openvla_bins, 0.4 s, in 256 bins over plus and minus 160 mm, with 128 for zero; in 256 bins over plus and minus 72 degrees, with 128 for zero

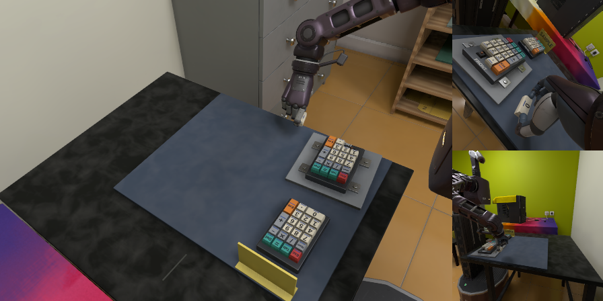R 188 -82 885, 9 63 77, -40 73 -55, 20, tips 13 16 91, 14 61 91, 5 37 58, -8 35 51, -18 34 46. Base. Camera 665, -6 -69 -72

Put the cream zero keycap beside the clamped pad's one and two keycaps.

168 147 95 117 81 78 56 128 128 128 128 128 128 128 128 128 128 128 128 128 128 128 128 128 128
